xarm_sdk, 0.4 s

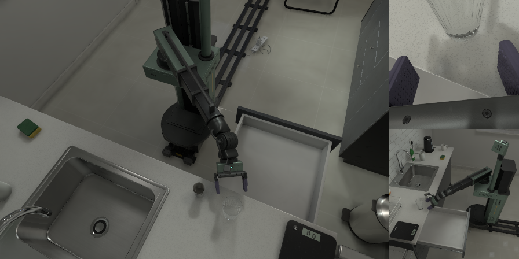R 605 548 961, 75 40 -53, 47 -88 0, 94. Camera 882 586 1872, -44 -26 -86, -41 91 -7
arm.set_servo_cartesian([604.9, 547.9, 961.3, -179.8, -58.2, 27.9])
arm.set_gripper_position(850)

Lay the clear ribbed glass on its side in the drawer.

arm.set_servo_cartesian([611.6, 548.8, 961.4, -179.8, -58.1, 28.0])
